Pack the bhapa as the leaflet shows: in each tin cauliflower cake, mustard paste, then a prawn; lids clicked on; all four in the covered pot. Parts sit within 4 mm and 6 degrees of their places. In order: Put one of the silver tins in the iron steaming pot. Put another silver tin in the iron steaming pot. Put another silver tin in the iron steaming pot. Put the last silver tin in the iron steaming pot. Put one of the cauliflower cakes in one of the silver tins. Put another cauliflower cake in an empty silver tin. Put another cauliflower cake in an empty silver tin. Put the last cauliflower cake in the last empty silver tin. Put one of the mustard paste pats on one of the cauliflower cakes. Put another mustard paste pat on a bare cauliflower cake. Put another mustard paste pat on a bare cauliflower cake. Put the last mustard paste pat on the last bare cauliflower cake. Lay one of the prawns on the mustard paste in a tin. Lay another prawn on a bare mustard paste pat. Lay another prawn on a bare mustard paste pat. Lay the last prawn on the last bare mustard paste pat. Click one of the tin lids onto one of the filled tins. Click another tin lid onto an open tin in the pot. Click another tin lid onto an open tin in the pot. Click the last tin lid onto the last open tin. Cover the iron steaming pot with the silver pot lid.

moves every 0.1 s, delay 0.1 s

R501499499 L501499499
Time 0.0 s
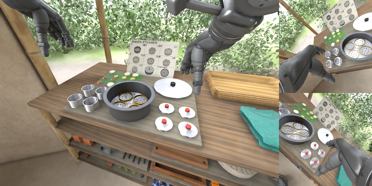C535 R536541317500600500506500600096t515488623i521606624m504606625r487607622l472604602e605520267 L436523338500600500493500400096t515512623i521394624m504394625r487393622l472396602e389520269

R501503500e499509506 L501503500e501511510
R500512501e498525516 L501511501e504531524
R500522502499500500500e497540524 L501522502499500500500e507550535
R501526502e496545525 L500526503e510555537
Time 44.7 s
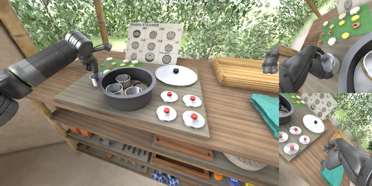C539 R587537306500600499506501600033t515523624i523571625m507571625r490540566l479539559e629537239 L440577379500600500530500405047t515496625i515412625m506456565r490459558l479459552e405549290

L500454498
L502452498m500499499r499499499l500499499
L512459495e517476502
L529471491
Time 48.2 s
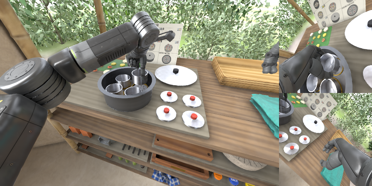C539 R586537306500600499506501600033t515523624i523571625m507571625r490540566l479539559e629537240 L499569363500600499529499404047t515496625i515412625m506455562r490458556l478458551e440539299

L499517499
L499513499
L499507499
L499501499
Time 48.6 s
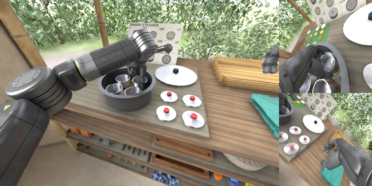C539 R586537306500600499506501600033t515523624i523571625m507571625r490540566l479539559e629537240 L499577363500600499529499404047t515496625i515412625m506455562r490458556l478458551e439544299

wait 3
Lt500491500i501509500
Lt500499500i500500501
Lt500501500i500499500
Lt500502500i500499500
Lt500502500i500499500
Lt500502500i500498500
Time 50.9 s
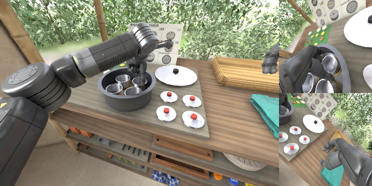C539 R586537306500600499506501600033t515523624i523571625m507571625r490540566l479539559e629537239 L499571363500600499529499404062t515505624i515401625m506456574r490460566l479461559e439541299

L484465513
L474476521
L471487523
L476493518
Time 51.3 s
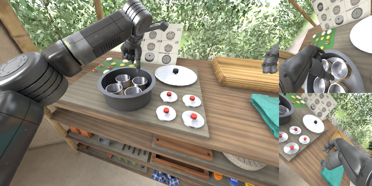C539 R586537306500600499506501600033t515523624i523571625m507571625r490540566l479539559e629537240 L492559369500600500529499404062t515505624i515401625m506456574r490460566l478461560e441535298

L487497509
L495498503
hold
hold
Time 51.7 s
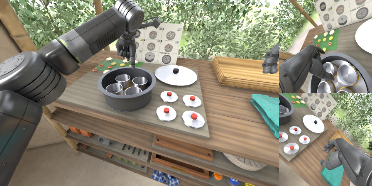C539 R586537306500600499506501600033t515523624i523571625m507571625r490540566l479539559e629537239 L488558373500600500529500404062t515505624i515401625m506456574r490460566l478461560e440535297

hold
B501502498
B506509491
B512519480
R496499501500500500500 B519530469
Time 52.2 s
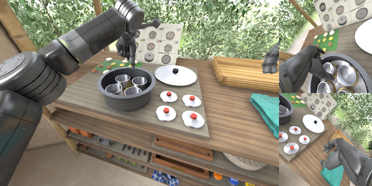C539 R586537306500600499506501600033t515523624i523571625m507571625r490540566l479539559e628537240 L488558373500600500529500404062t515505624i515401625m506456574r490460566l478461560e439535298

R495499502 L495501501 B524539460
B530546452
B534551446
B537555441
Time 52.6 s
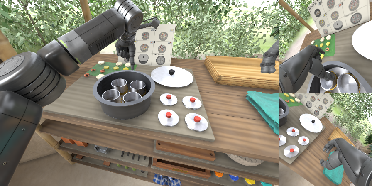C539 R586537307500600499506501600033t515523624i523571625m507571625r490540566l479539559e628537241 L487558373500600500529500404062t515505624i515401625m506456574r490460566l478461560e439535298

B537556440
B538557440
B537555442
B534551446
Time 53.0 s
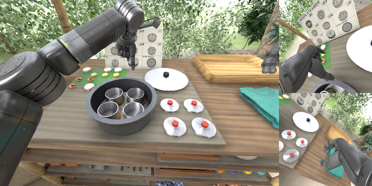C539 R586537306500600499506501600033t515523624i523571625m507571625r490540566l479539559e627537239 L488558373500600500529500404062t515505624i515401625m506456574r490460566l478461560e439535301

B530546451
B524538460
B519530469
B512519480
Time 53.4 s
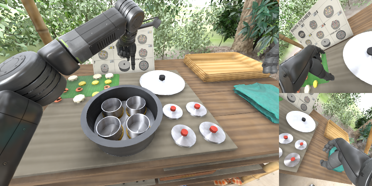C540 R587537306500600499506501600033t515523624i523571625m507571625r490540566l479539559e630537239 L489558373500600500529500404062t515505624i515401625m506456574r490460566l478461560e441534297

B505509490
hold
hold
hold
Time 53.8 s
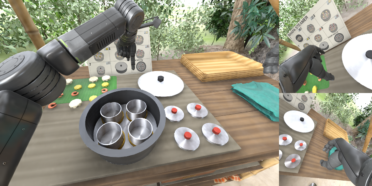C540 R586537306500600499506501600033t515523624i523571625m507571625r490540566l479539559e630537239 L488558372500600500529500404062t515505624i515401625m506456574r490460566l478461560e440534297

hold
hold
hold
hold
